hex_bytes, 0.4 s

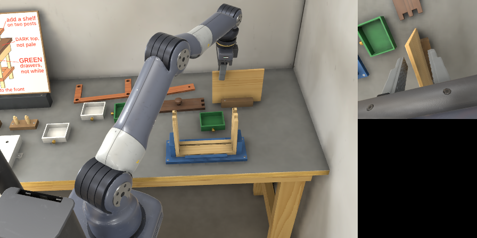R 99 836 1091, -9 100 0, 0 0 100, 36. Base. Camera 984, -5 69 72, 100 6 0

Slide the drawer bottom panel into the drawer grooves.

7EA7F68C7800800800AD2800800800
